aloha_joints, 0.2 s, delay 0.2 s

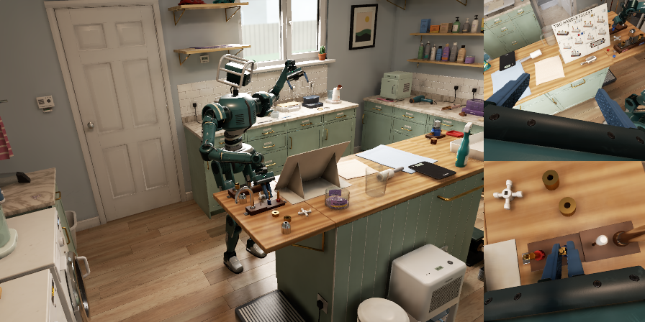R joints 58 42 -63 78 -138 67 49, 635 -313 944, 51 -14 -85, -24 -97 1, 10. L joints 99 124 -38 113 138 -93 140, 205 431 1379, 73 -37 -57, -63 -69 -36, 110. Torso joints 480. Base. Camera 1794 -1426 1811, -72 58 -38, 65 76 -6
[1.724, 2.156, -0.665, 1.971, 2.404, -1.620, 2.436, 1.00, 1.013, 0.727, -1.102, 1.356, -2.406, 1.177, 0.862, 0.09, 0.480, 0.000, 0.000, 0.000]

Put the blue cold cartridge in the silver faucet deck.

[1.727, 2.158, -0.668, 1.972, 2.404, -1.619, 2.435, 1.00, 1.016, 0.925, -1.082, 1.698, -2.345, 1.317, 0.964, 0.00, 0.481, 0.000, 0.000, 0.000]
